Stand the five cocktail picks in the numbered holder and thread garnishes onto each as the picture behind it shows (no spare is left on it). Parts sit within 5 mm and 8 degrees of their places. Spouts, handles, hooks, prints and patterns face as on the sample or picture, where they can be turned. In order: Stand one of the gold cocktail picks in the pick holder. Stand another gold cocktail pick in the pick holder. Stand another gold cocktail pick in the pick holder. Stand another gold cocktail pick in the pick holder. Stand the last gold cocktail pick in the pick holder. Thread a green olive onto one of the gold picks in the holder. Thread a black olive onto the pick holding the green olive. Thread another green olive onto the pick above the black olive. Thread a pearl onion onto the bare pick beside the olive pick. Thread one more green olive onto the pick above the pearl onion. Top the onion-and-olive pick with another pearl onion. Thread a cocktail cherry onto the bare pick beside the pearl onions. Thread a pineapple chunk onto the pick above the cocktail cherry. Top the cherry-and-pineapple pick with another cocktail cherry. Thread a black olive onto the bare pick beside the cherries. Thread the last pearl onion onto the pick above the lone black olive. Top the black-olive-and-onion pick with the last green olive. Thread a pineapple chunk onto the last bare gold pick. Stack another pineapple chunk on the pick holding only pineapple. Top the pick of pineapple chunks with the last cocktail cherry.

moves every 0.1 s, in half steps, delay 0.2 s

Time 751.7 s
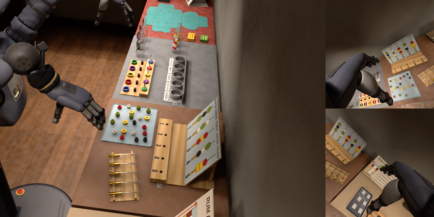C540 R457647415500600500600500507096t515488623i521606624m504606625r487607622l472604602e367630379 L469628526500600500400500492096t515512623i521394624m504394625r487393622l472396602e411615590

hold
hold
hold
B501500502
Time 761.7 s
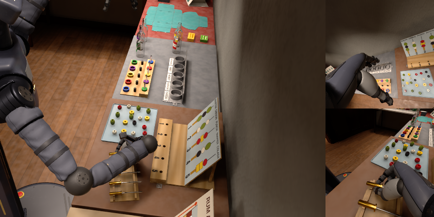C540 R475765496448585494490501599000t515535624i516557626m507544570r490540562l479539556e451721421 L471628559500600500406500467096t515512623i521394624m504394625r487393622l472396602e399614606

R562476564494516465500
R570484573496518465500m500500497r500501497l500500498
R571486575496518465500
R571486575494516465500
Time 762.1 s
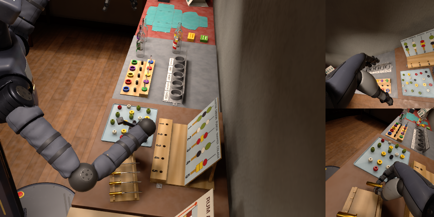C540 R485759505466594495501506600000t515535624i516557626m507544567r490540559l479540554e454718423 L471628559500600500406500467096t515512623i521394624m504394625r487393622l472396602e399614606

R572486574494516465500m500501498r499501499l500501499
R571488575494518463500
R571488575494518463500
R571488575494516463500m500500499r500502499l500501499
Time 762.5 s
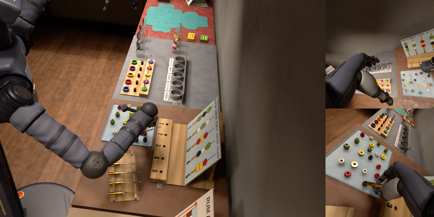C540 R503756523493600493517508598000t515535624i516557626m507544564r490541557l479541552e461717436 L471628559500600500406500467096t515512623i521394624m504394625r487393622l472396602e399614606

R571488575494516463500
R570492573494516463500
R569496569494518465500
R557506553494518465500
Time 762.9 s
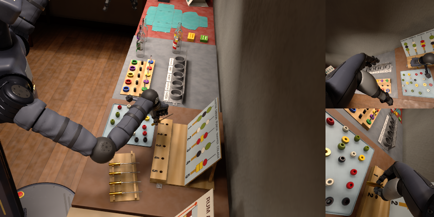C540 R517753537515598489529506596001t515535624i516557626m507545563r490543556l478542551e466715451 L471628559500600500406500467096t515512623i521394624m504394625r487393622l472396602e399614606

R543518532494516465500
R526526510495514469500
R515524498497510476500e493512504
R507516496498506485500
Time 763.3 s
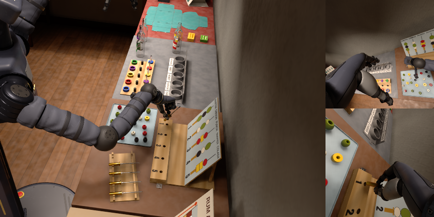C540 R531754548537591481542502591001t515535624i516557626m507545563r490543556l478542551e467714465 L471628560500600500406500467096t515512623i521394624m504394625r487393622l472396602e399614606

hold
hold
hold
hold
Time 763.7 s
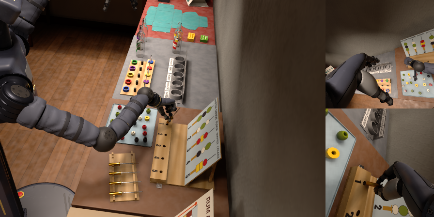C540 R533757548546586478546498589001t515535624i516557626m507545563r490543556l478542551e465715465 L471628559500600500406500467096t515512623i521394624m504394625r487393622l472396602e399614606

R499504498
R499508498500502500500
R498510499
R499510502502502501500
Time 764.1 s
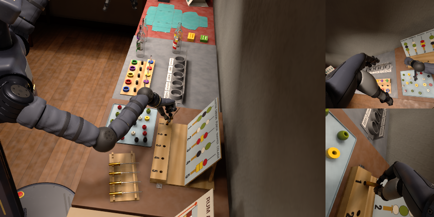C540 R533757548546586478546498589001t515535624i516557626m507545563r490543556l478542551e465716465 L471628559500600500406500467096t515512623i521394624m504394625r487393622l472396602e399614606

R500508500
R501506498499500498500
R500506500496500493500
R495506503492500483500
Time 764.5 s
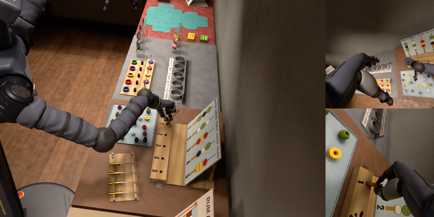C540 R533759548546586478547497588001t515535624i516557626m507545563r490543556l478542551e465717465 L471628559500600500406500467096t515512623i521394624m504394625r487393622l472396602e399614606

R488506505487500473500
R486506506486500471500
R488508507486500471500
R490510505487500473500
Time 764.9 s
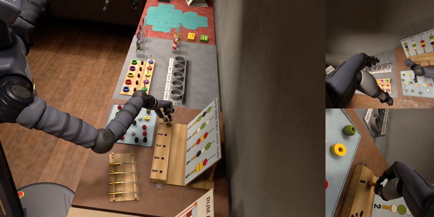C540 R532760548558577472547497588001t515535624i516557626m507545563r490543556l478542551e463719466 L471628559500600500406500467096t515512623i521394624m504394625r487393622l472396602e399614606

R490512505488500476500
R491514503491500481500
R495512503494500486500
R498512501496500493500
